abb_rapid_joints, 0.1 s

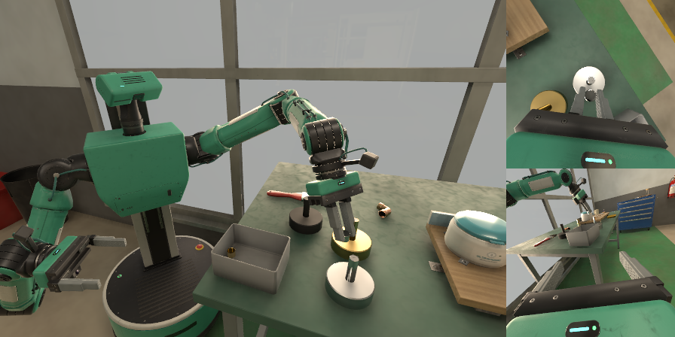R joints 20 27 -3 130 -100 62 -19, 521 -130 63, 46 88 -7, 89 -46 -2, 110. L joints -52 142 56 74 107 -65 -151, 772 328 135, 46 -1 -89, -1 -100 1, 21. Torso joints 364. Camera 1053 -39 483, -80 43 -42, 48 88 -2
T_ROB_R: MoveAbsJ [20.4,26.8,-3.1,130.5,-99.7,61.6,-19.2], vmax, fine, tool0;
T_ROB_R: g_MoveTo 110.0;
T_ROB_L: MoveAbsJ [-52.4,141.9,55.6,74.3,106.9,-65.0,-150.6], vmax, fine, tool0;
T_ROB_L: g_MoveTo 21.0;
Set_torso [363.7];

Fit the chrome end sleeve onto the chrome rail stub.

T_ROB_R: MoveAbsJ [20.4,26.8,-3.1,130.4,-99.6,61.6,-19.2], vmax, fine, tool0;
T_ROB_L: MoveAbsJ [-53.1,142.4,55.8,73.0,107.2,-64.9,-151.3], vmax, fine, tool0;
T_ROB_L: g_MoveTo 0.0;
